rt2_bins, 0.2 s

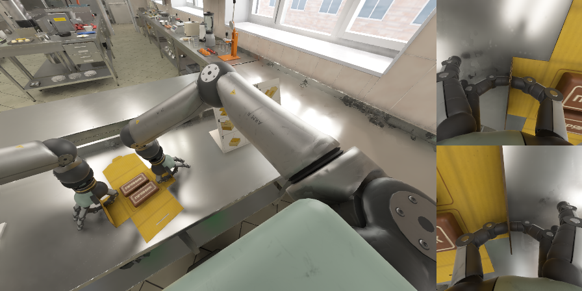R 543 -16 3, 4 -14 -99, 32 -94 15, 0, tips 0 -9 127, 23 85 142, 0 6 129, -23 85 142. L 531 264 3, -5 14 -99, 32 -93 -15, 0, tips 0 10 127, 23 -85 141, 0 -5 129, -23 -84 142. Base. Camera 127 -36 604, 59 -32 -74, -48 -88 0

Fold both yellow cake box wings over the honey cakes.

0 114 129 128 129 127 120 255 128 128 128 128 127 129 128 127 127 128 127 128 123 127 128 128 127 119 255 128 127 127 128 130 129 128 129 127 128 131 130 128 128 128
